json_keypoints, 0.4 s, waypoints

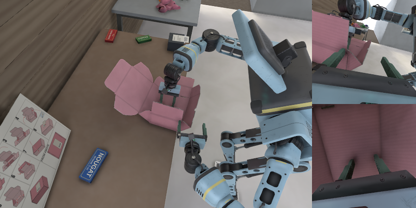R 570 -24 797, 0 22 -98, 100 0 0, 58. L 426 143 870, 11 -99 -7, -99 -11 0, 108. Base. Camera 525 801 1762, 8 -64 -77, -98 -20 6
{"right": {"points": [569.6, -49.4, 913.8, 531.0, -23.5, 796.6, 608.8, -23.7, 796.7]}, "left": {"points": [413.7, 262.2, 879.2, 362.9, 136.4, 869.9, 489.9, 150.0, 870.5]}, "base": [0.0, 0.0, 0.000]}

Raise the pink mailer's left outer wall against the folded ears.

{"right": {"points": [567.4, -49.3, 900.1, 528.1, -24.0, 782.9, 606.4, -23.9, 782.8]}, "left": {"points": [414.7, 229.6, 880.0, 363.4, 104.1, 870.1, 490.6, 117.2, 870.3]}, "base": [-0.2, -0.1, 0.000]}
